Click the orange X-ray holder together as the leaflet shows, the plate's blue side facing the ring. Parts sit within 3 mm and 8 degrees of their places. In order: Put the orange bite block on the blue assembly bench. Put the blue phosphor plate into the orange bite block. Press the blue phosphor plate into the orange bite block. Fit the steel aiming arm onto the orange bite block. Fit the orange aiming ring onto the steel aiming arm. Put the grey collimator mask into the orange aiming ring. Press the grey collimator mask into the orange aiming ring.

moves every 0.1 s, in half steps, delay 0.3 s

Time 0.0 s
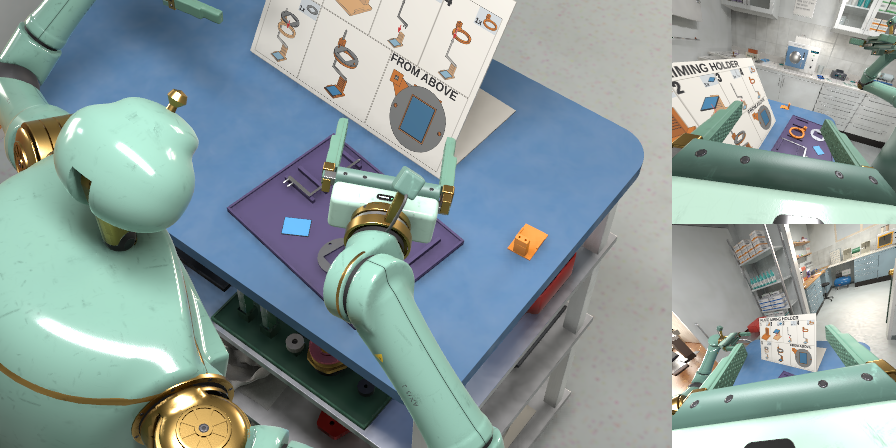C553 R510738458516508598598511484110e530785362 L459778562587507451451503413110e364815553

hold
B500497503
B499490511
L500498498 B498481522
R500498494 B497472532
B496464541
B496456550
L500498496 B496449557
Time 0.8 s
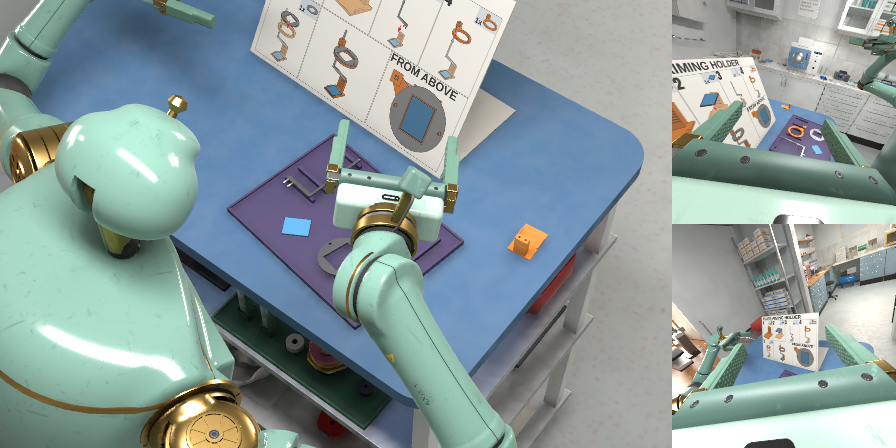C553 R510738458511508599599511488110e534785362 L454778559589507455455502411110e361815547

B496445562
B496443564
B496441566
B496442565
B496445562
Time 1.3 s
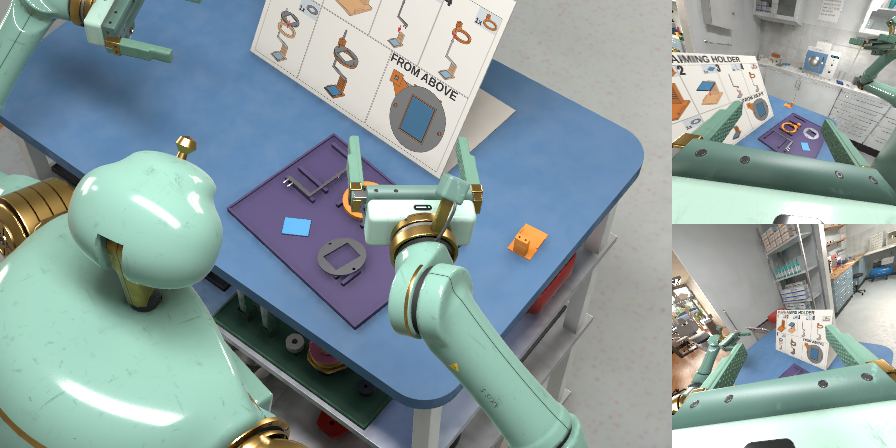C553 R513738454491508599599511508110e554785366 L438778542596507474474503403110e349815514

B497450557
B497455551
B496462543
B497470534
B498480523
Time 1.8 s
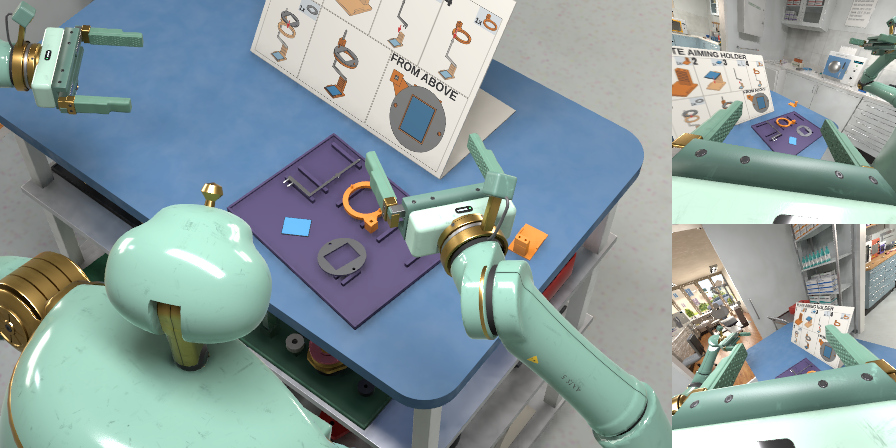C553 R517738452468508595595511531110e577785375 L423778520600507497497503400110e344815472

B499489512
hold
hold
R500502500500500500460
R508520506498500498460
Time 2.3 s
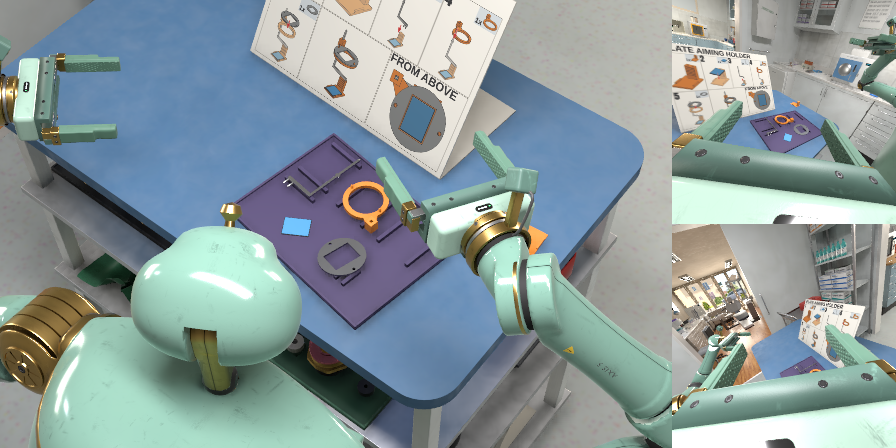C553 R518738451460508591591511539110e587785382 L419778511600507506506502400110e344815452

R518540516494498494460
R528562524486496484460
R534576530478494476468
R536582532474492474500
R536584534474492472500
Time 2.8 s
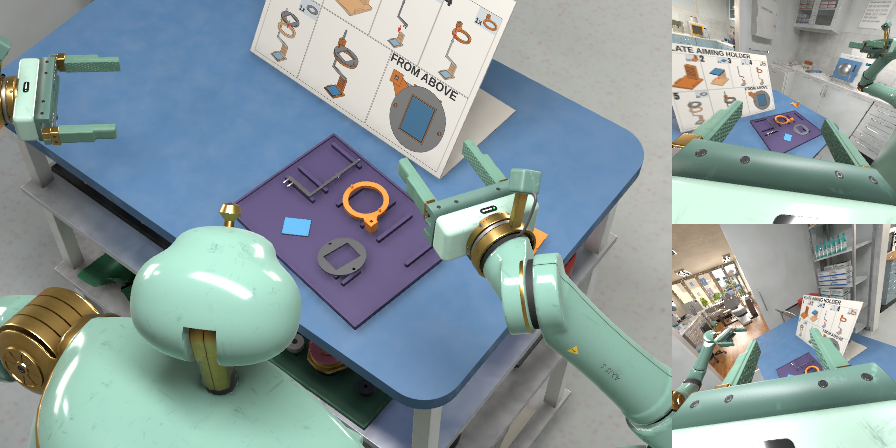C553 R521744454459512590591509540055e588788380 L419778511600507506506502400110e344815452

R538586534472490472500
R536584532472488474500
R536584532474488474500
R536584532474488474500
R536584532472486476500
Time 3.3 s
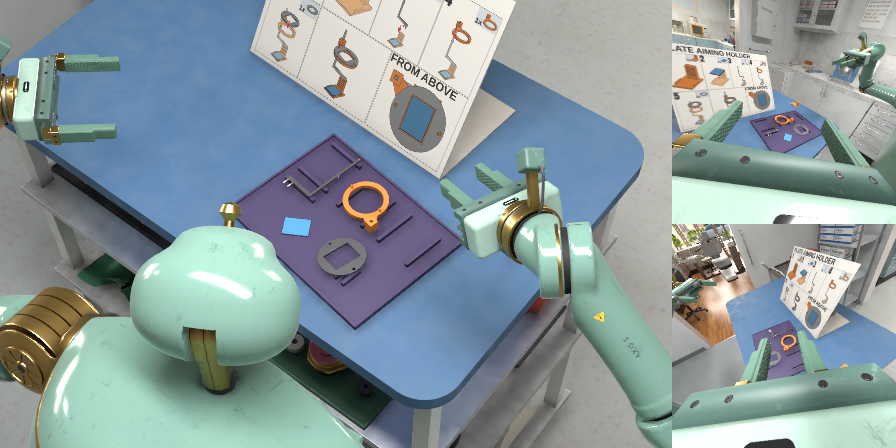C553 R531767463459543580588497547038e589790376 L419778511600507506506502400110e344815452

R538584532472484476500
R538584534474484476500
R536582534474482478500
R536584532472482480500
R538584532472482480500
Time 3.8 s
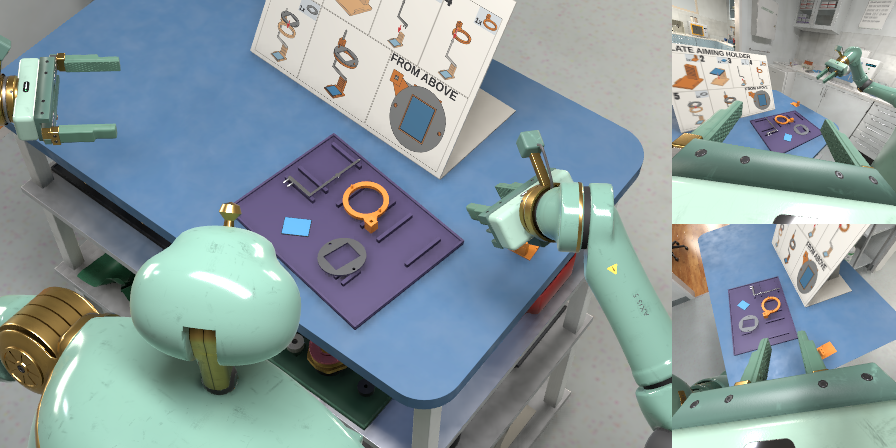C553 R541790472461570560579491561038e588788381 L419778511600507506506502400110e344815452

R538584534472480480500
R536582534474480484500
R532578530480484488500
R530570526486490490500
R524552520492496494500
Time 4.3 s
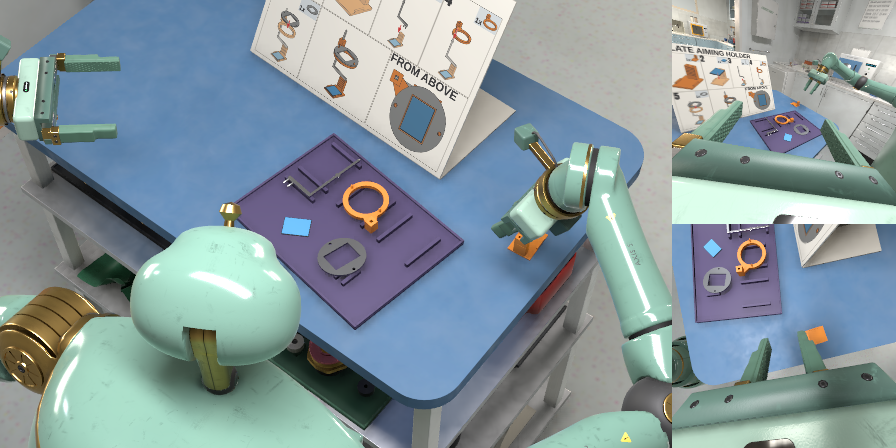C553 R551813481467588533565496576038e583785393 L419778511600507506506502400110e344815452

R516536514
R508518506
R502504502
hold
hold
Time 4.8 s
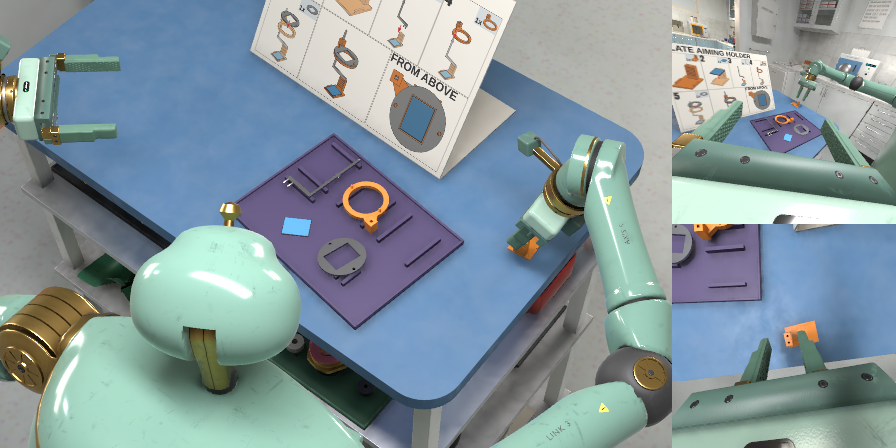C553 R557828487469593521559501581038e577786403 L419778511600507506506502400110e344815452

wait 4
R500510500500498500492
R500524502500496500500
R498530504500496500500
R500528502
R500522500
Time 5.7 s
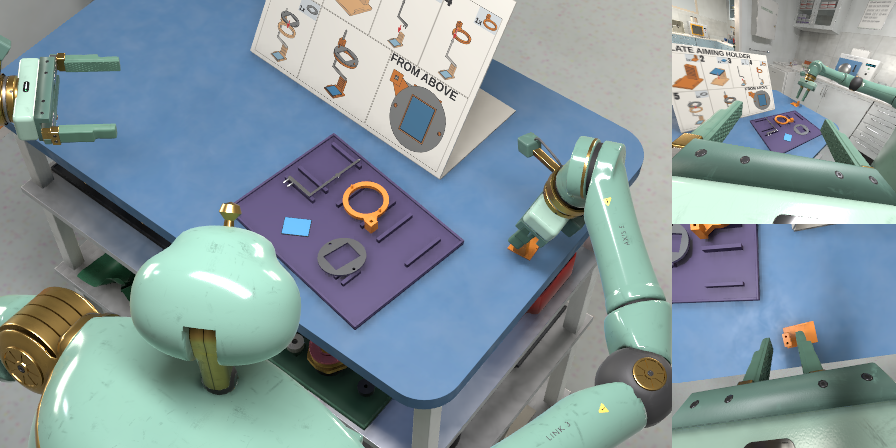C553 R557829487470593522559500581030e577787403 L419778511600507506506502400110e344815452

R500514498
R500506500
R500502500
hold
R500500498500500500470
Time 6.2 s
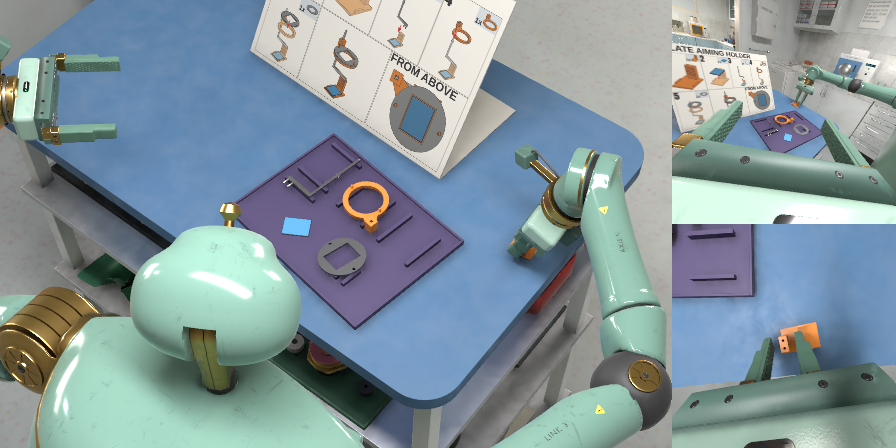C553 R557836487469593521557501582030e576790404 L419778511600507506506502400110e344815452

R500498498
hold
hold
R500496498 L502502500500500500460
R500480498 L514512504500500500460
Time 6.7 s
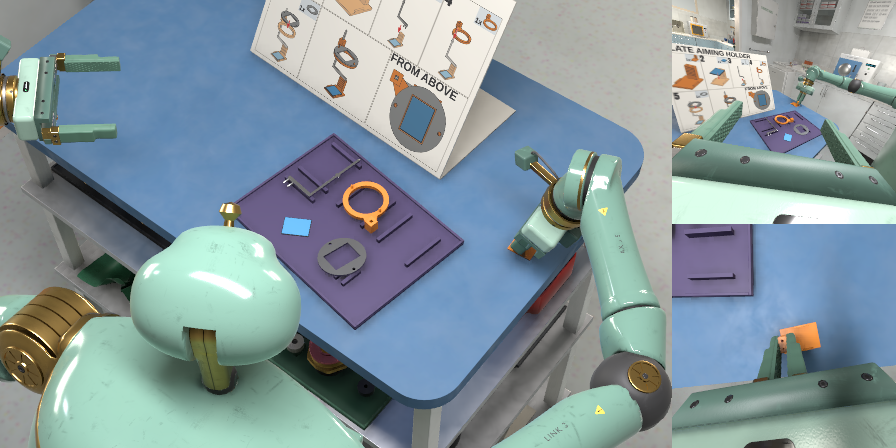C553 R557836487469593521558501582009e576791404 L419778511600507506506502400110e344815452

R498464498 L530524512500500500460
R488452492498510498500 L548540520500500500479
R478450484496524498500 L562554526
R468460474496532496500 L570562530500498500500
R462476468496534496500 L570562530500498502500
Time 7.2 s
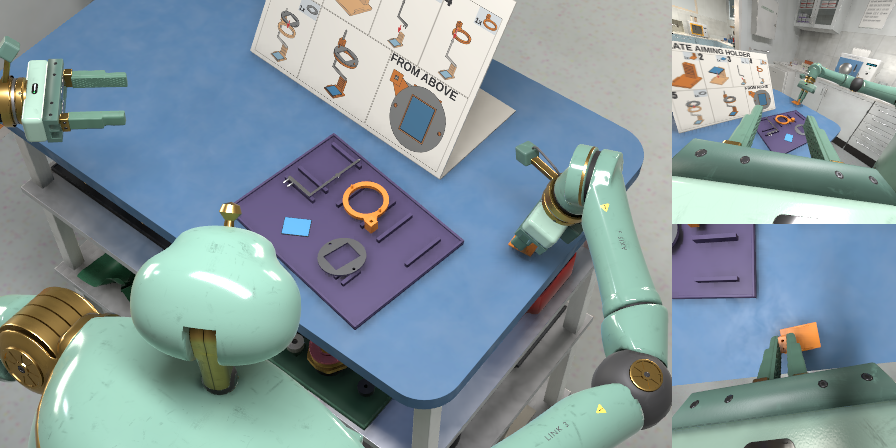C553 R557832487469593521558500582009e577789403 L422781512600507506506502400058e345816453

R458488466496536498500e510510484 L568560526502498510500
R456494466496538498500e508512486 L564556520502500518500
R456498466496538498500 L556548514502502528500e510462542
R456500466498536500500 L548542510502502534500e512454544
R456500466498536500500 L544540504502502536500
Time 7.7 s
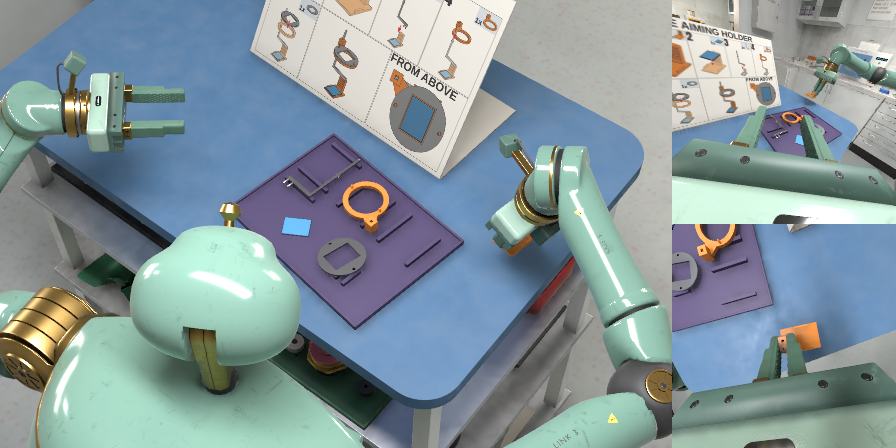C553 R548824481479594526578500562009e580786398 L441796520599510505505503400049e349816460

R456500464500538500500 L542538498502502536500
R456500464500538498500 L542538492500504538500
R456500466502538500500 L542538484500504538500
R454498466502536500500 L540536474500504536500
R454500466502536500500 L538532464500506536500
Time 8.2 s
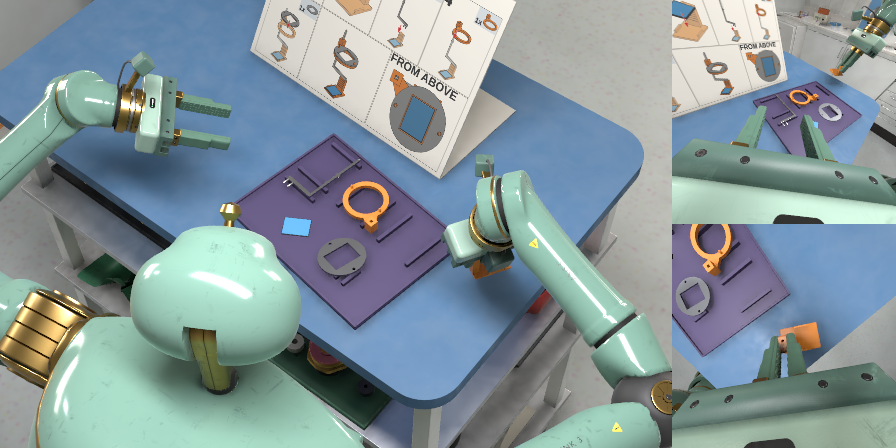C553 R537823472491595530595500531009e581788396 L455808521593538503500506400049e353806471

R456504466504538500500 L532526456500506536500
R458510466506538500500 L530524452500508536500
R460522468506534500500 L528524450500508536500
R464532474506530502500e486502520 L526526450498508536500
R478542484502520502500e492500512 L524532454498508534500
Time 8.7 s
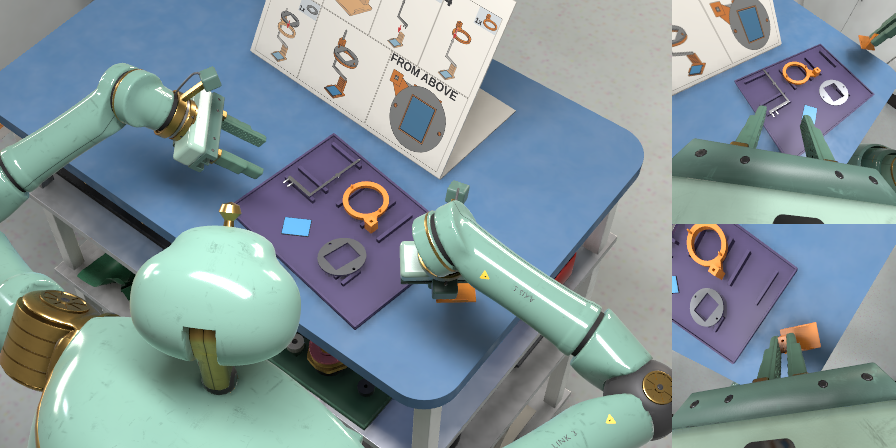C553 R525824463503594534600499497009e579788400 L465818514574567498493505400049e364804481

R490544492e498502502 L522536460498508532500
R496538496e502504498 L514536474498506524500
R500524498e502500496 L506530488498504512500
R500510498 L500518494
R500502498500500500520
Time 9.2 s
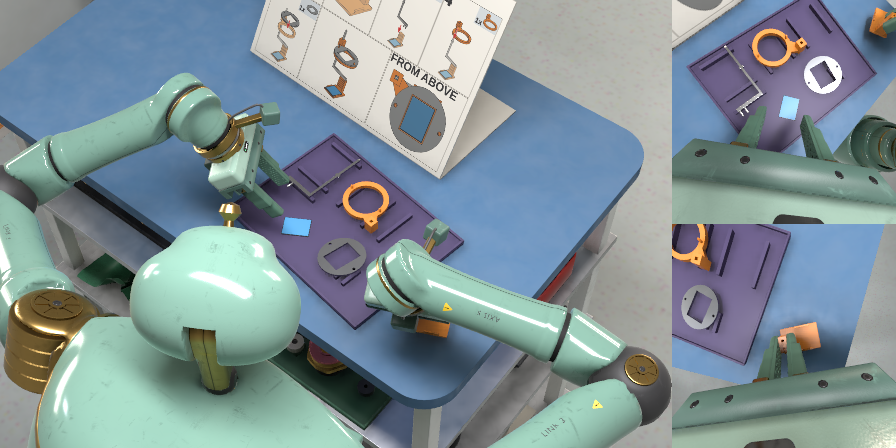C553 R517833457510593536597499475009e576789404 L472826502549587493485501401049e378802489

hold
hold
hold
hold
hold
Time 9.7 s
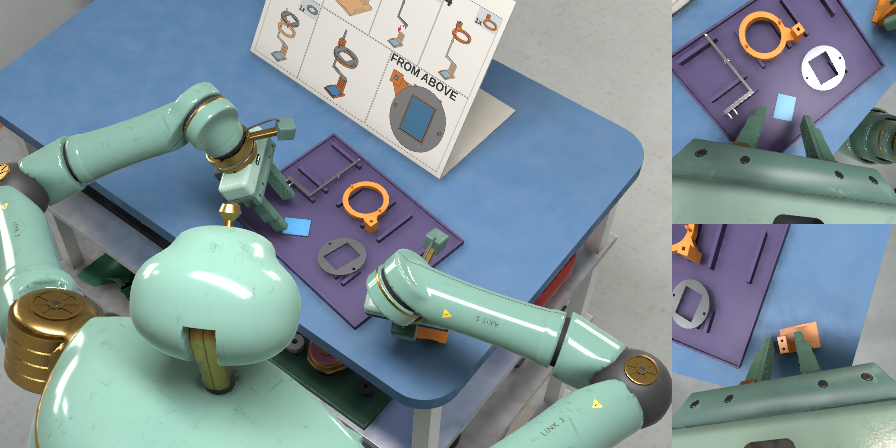C553 R517836457510593536597500475029e576789404 L473830500544589492483499401049e380803490

hold
hold
L498498498
hold
L500498498
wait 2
R500478498 L504510498502500500492
R502456498 L508522496
R510450496500490502500 L506528494
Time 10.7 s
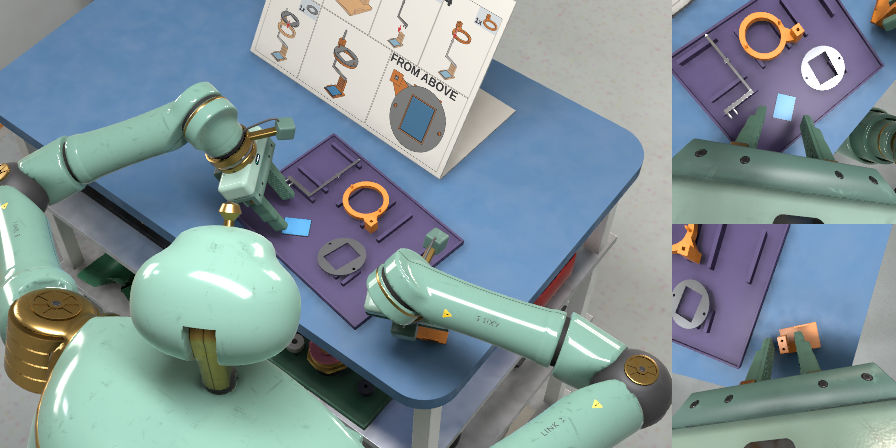C553 R517836457510593536597500475029e576789404 L473830500544589492483499401049e380803490

R520458494498478506500 L504528496500502502500
R522472492498470510500 L502522498
R520484494498466512500 L500516500
R518492494500464512500
R518496494502464512500 L498502500500500500487
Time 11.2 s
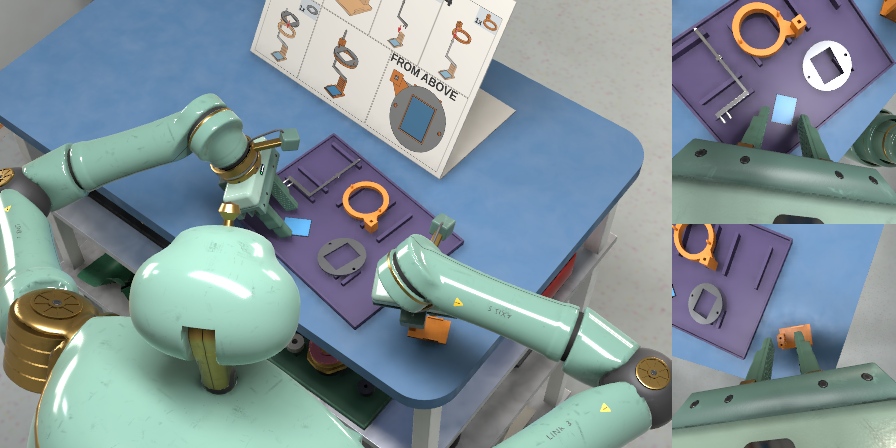C553 R520827456505593536598501482029e579785400 L474836499544589492483500401041e381805490

R518496496502464512500
R518498494504464512500
R518498494506464512500
R518498494508464512477
R518500494510464514500
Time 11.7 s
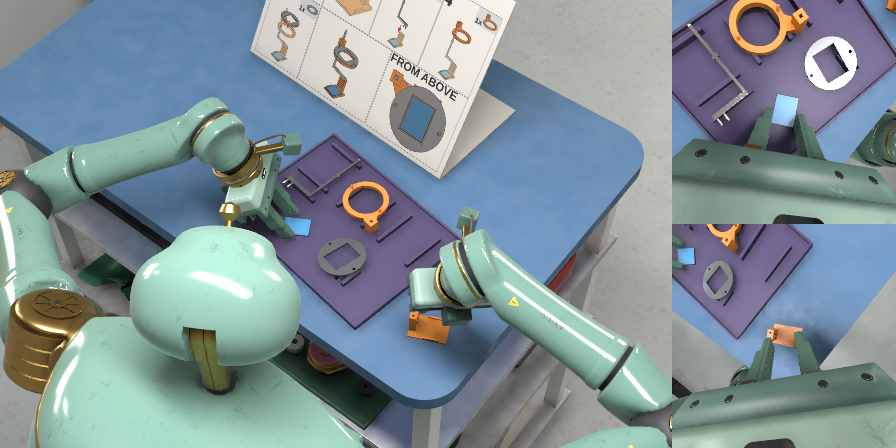C553 R525825455483592534598513515029e585788387 L474837499544589492482500402031e381806489

R518502494510466514500 L500498498
R518502494512466512500 L500480498
R518502494514468512500 L504458496
R518502494514468514500 L524442478
R518502494516468514500 L546440456500502500500
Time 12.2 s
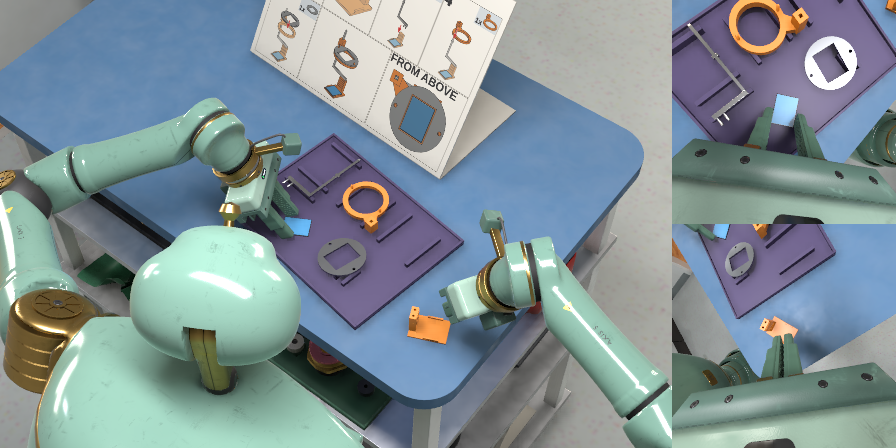C553 R530825453461586531585522548003e588793376 L474837499544590492482500402031e381806489

R520506494518468514500 L564460440500504500500
R518506494520470514500 L574480432500504498500
R516508494520470514500 L578492426500504498500
R516508494522472514500 L578494426500506498500
R514510494524474514500 L578494426e594510502
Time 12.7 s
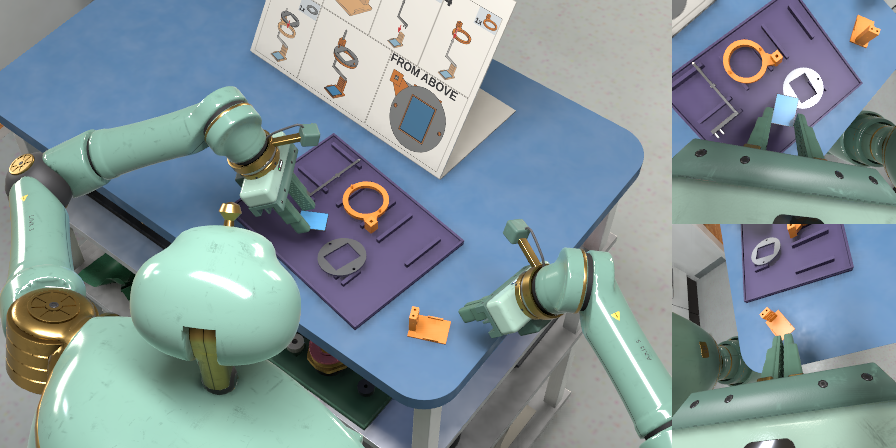C553 R535826452441576528564522574003e589797369 L483825491543590492481500402031e390801494

R512514496524474516500 L580494426500504500500
R508516496524474516500 L580496426500504500500
R504516498524476514500 L578496428500504498500
R500518498520482512500 L580502432500504498500
R500518498514488508500 L578512438500504498500
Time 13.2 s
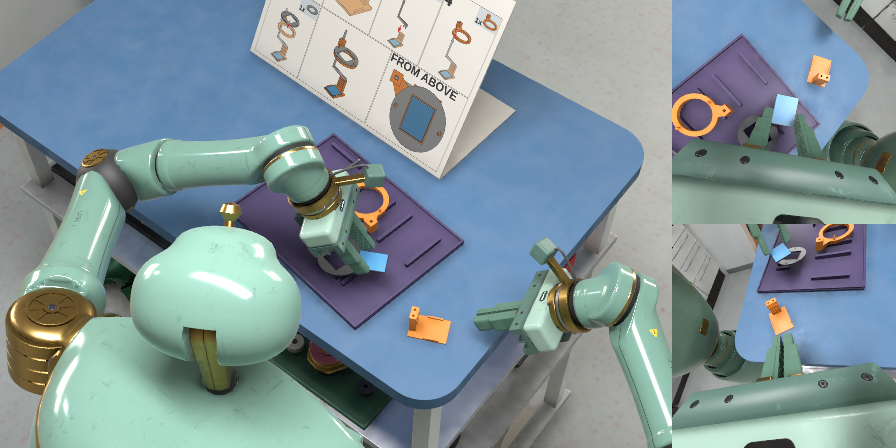C553 R539829451425561525540512591003e588802365 L504824471543590490477500403031e415803495

R500512498508494504500 L560534454
L536552472e528538476
L514550488e506540484
L502538496
R500500500 L498522500
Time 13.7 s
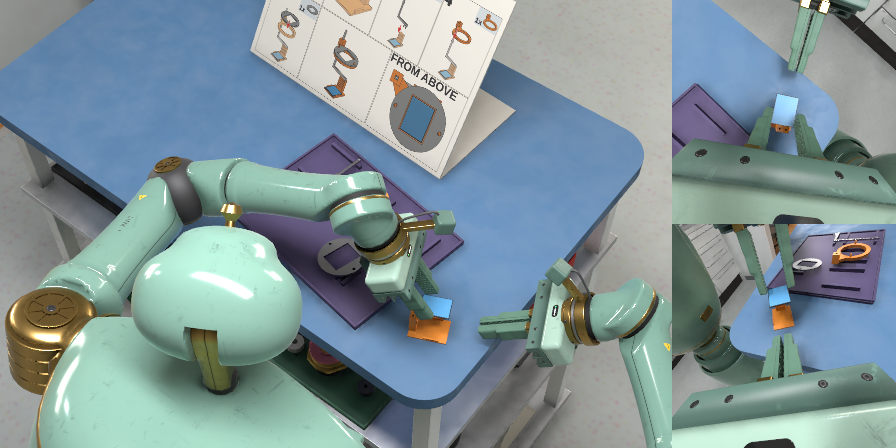C553 R540833450416549522525501597003e587806366 L524827454543590489474501403031e438803489

hold
hold
hold
L494502504504500500500
L488504506510502500500
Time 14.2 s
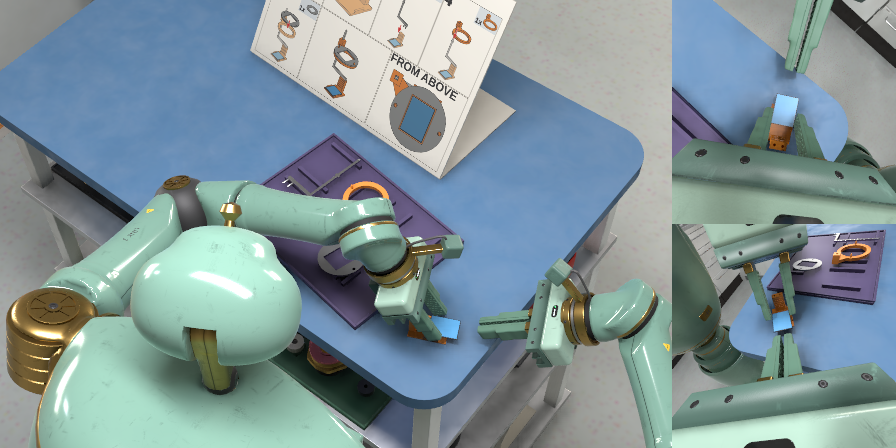C553 R540833450416549522525501597003e587806366 L526835453544589489474501403031e438809487

L486504506512502498500
L486502504510502498500
L490502504508502500500
L492502502506500500500e496488506
L496502498504500500500e496486506
L498504496e498488504
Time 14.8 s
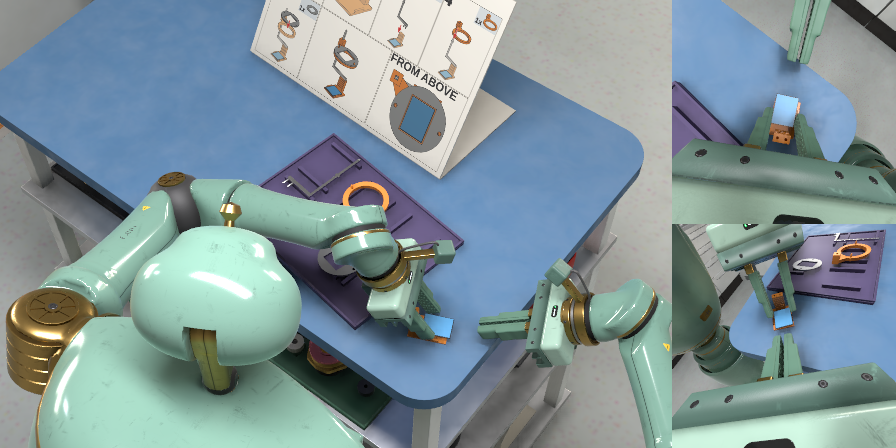C553 R540833450416549522525501597003e587806366 L524836454545589495473508404031e436808488

L498502496
L498500496498500500500
L498500496494500500500
L498500498490500502500
L498500500490500502500
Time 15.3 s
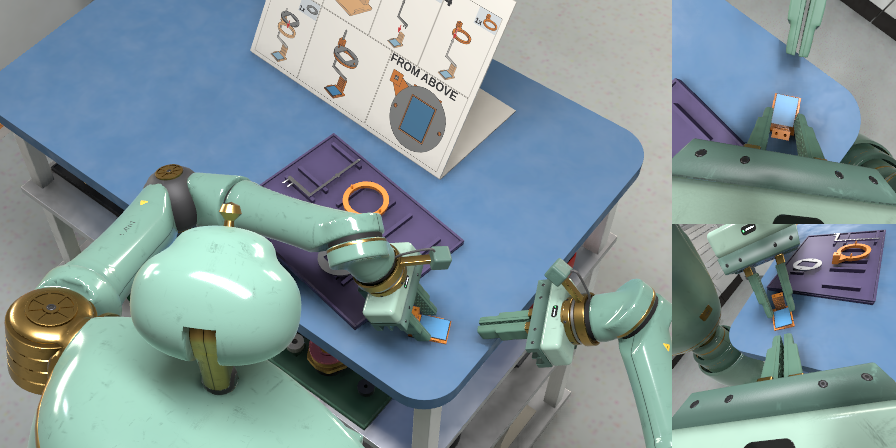C553 R540833450416549522525501597003e587806366 L523837454545589497473511404031e435806489

L500502500490500500500
hold
L500500500498500500500
hold
hold
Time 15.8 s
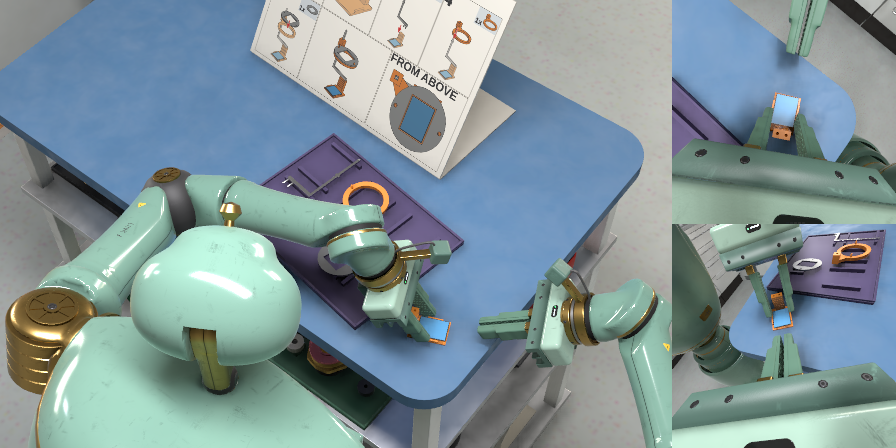C553 R540833450416549522525501597003e587806366 L522838454544589490472503404031e434808489

L498500498500500500511
hold
hold
L500498500
R492498500 L500486500
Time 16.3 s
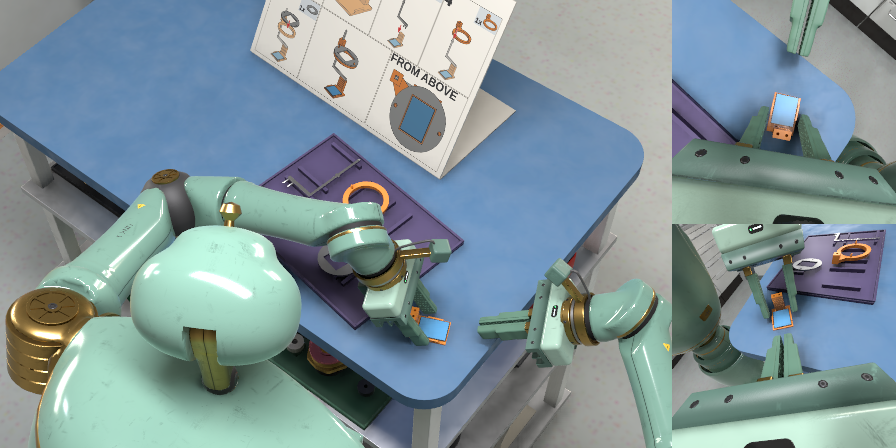C553 R540833450416549522525501597003e587806366 L522838454544589489472502404042e434808489

R480498504 L500466500
R468500506 L496446510498498502500
R458500508500502500500 L488432528498494504500
R452500510 L478438548494486508500
R448500512502502500500 L472462562492476514500
R452506512 L470484572490470518484
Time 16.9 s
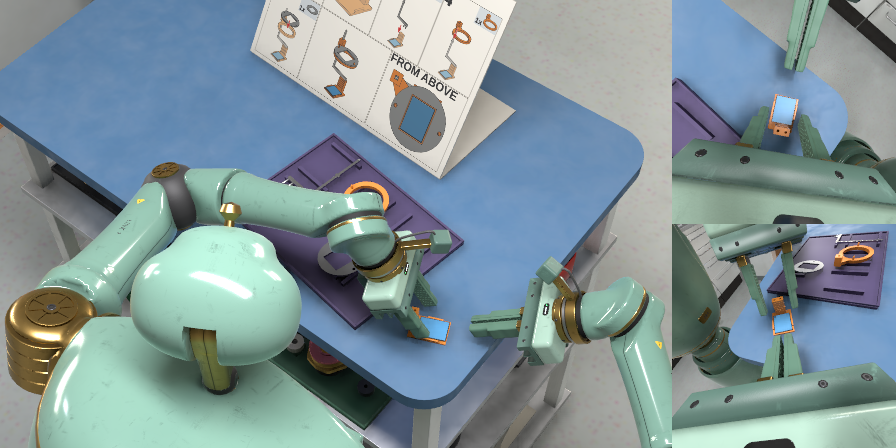C553 R536833451416549522525501597003e587807367 L522831455543590489473502404042e435804490

R464514508 L470494574492468520500
R476520504500502500500 L468496574494468518500
R488522500 L468498574494468518500
R496520500 L468498576494468518500
R500518500 L470498574496468518500e490482504
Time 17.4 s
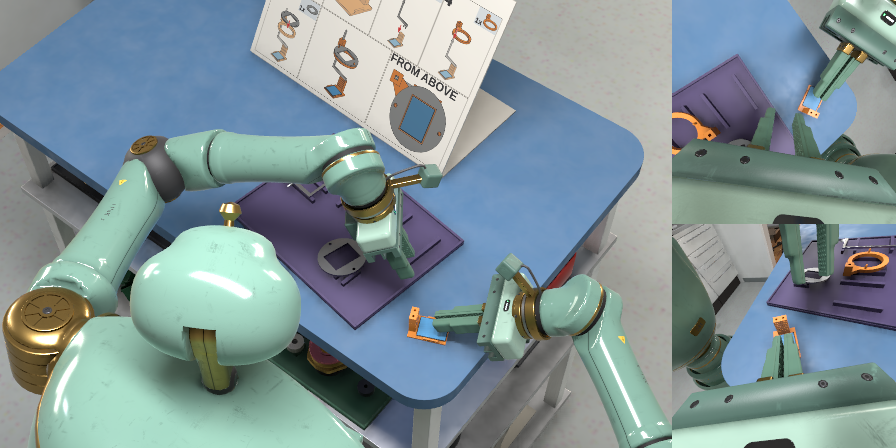C553 R524835454416549523527500596003e585811370 L515822472533594492495493400026e430794494

R500518500 L470500574498468518500
L470502576498468518500
R500510500 L470500576498466516500
R500498498 L470498576500466516500
R500486498 L470500576502466516500
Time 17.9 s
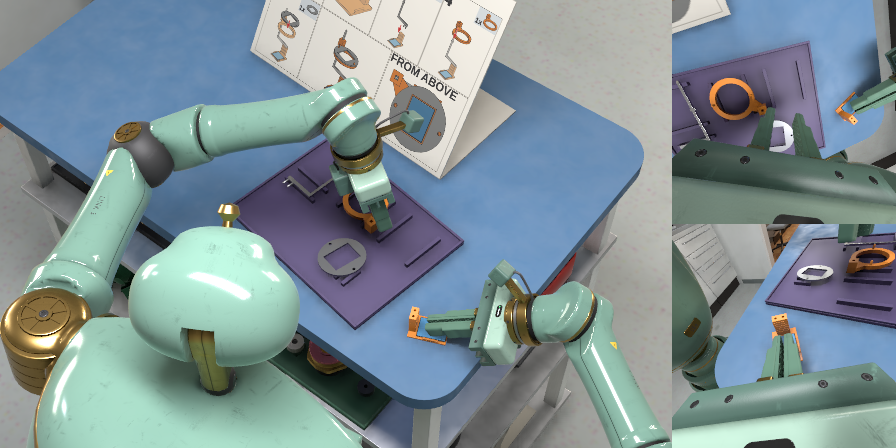C553 R522837454416548524527499596003e584813370 L507822492520598495527490404026e426788496

R500478498 L470504574502466516500
R500480498500500498540 L470514566502470514500
R500490500500500498540 L474528560502478512500
R500496500500500500524 L480536546502486508500
L488534530
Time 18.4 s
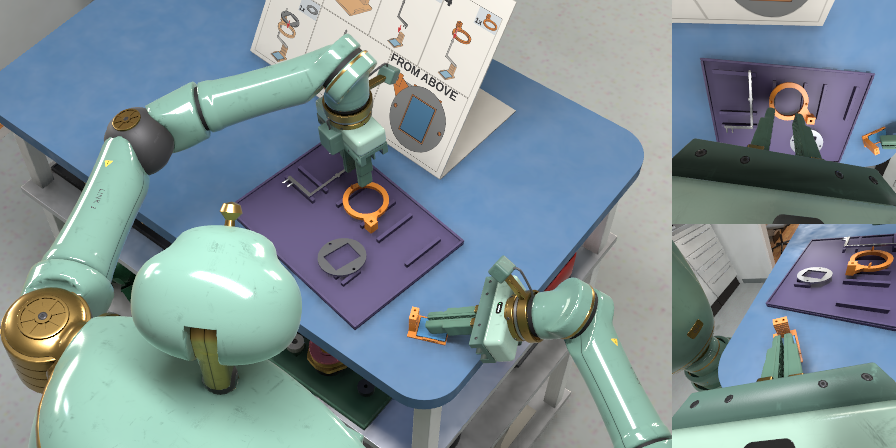C553 R522835454416549524527500596003e585811370 L499823513506600498557495418026e426782496

L494522514
L498510504502500500500
L498502500
hold
hold
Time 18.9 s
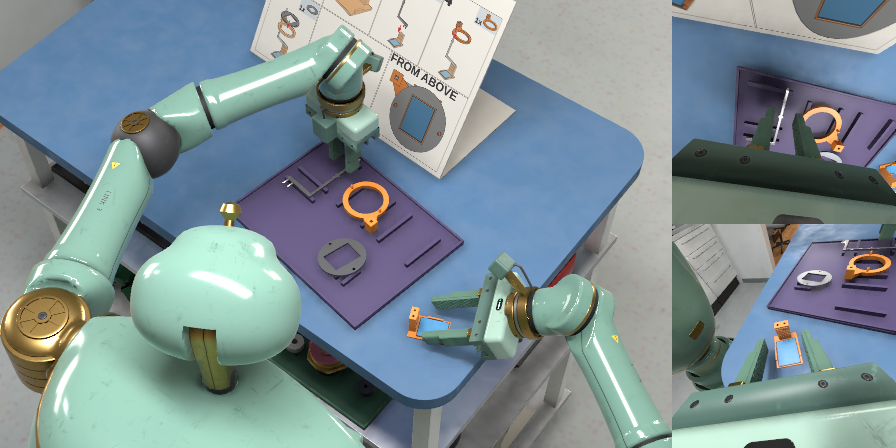C553 R522834454416549524527500596048e585811371 L495830523500600499566500425026e428784495

hold
hold
R504510498 L500510500500500500492
R508520498 L500522500
R508522498 L500528500
R506514498500498498500 L500524498
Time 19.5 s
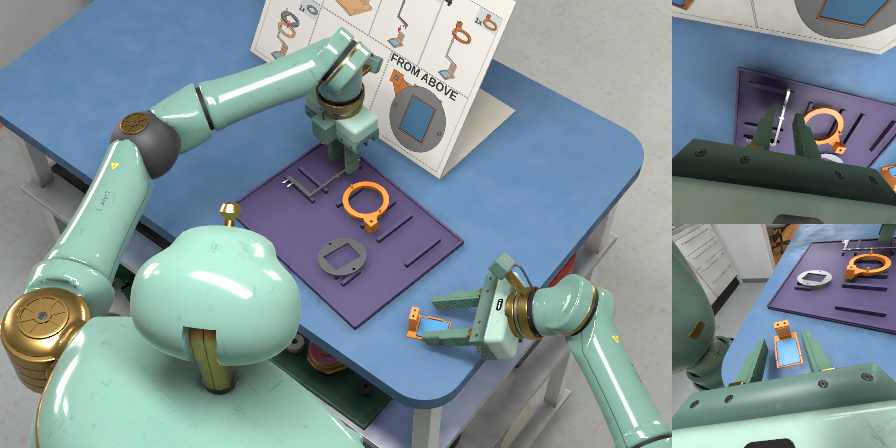C553 R522834454416549524527500596048e585811371 L495831524500600500566500425026e428784495

R502508498 L498518498
L498512500502502500500
L500506500
L500500498500500500500
L500498498
